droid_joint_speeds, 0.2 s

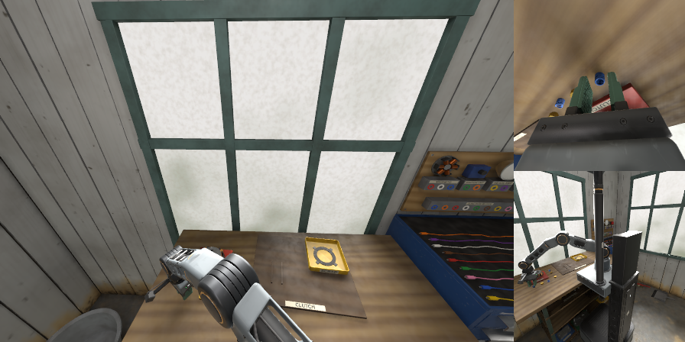R joints -54 61 65 0 53 88, 406 470 39, 0 0 -100, 57 82 0, 28. Torso joints 574. Base. Camera 31 170 771, 89 3 -46, 4 -100 0

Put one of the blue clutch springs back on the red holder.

[-0.01, 0.00, 0.02, -0.03, -0.03, 0.03, 0.70, 0.000, 0.000, 0.000, 0.00]
